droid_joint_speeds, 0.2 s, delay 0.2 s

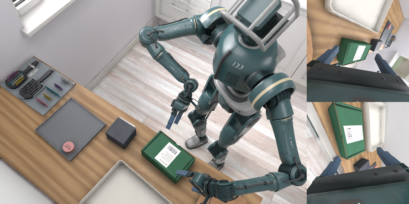R joints 87 17 -114 125 24 -71 8, 391 47 184, 61 37 -70, 60 35 72, 110. L joints 12 60 -9 102 92 -69 42, 467 316 186, 35 -58 -74, 37 -63 68, 110. Torso joints 496. Base. Camera 737 543 1380, -23 -46 -86, -90 44 0

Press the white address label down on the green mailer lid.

[0.00, 0.00, 0.00, 0.00, 0.00, 0.00, 0.00, 0.00, 0.00, 0.00, 0.00, 0.00, 0.00, 0.00, 0.00, 0.00, 0.000, 0.000, 0.000, 0.00]
